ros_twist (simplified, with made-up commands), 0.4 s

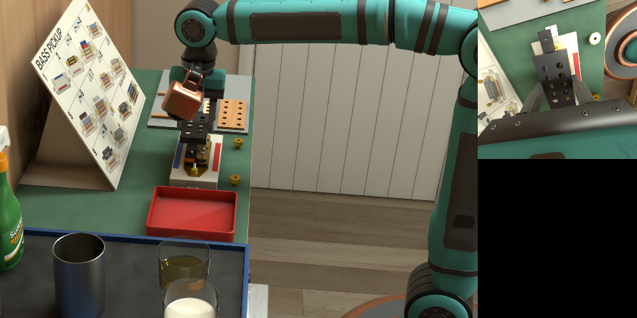R 616 -93 81, 0 0 -100, -100 -5 0, 54. Camera 448 1371 858, 4 -86 -50, -99 -9 7

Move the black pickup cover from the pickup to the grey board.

twist: {linear: {x: 0.110, y: -0.246, z: -0.021}, angular: {x: 0.00, y: 0.01, z: 0.00}}
gripper: {position: 0.041}
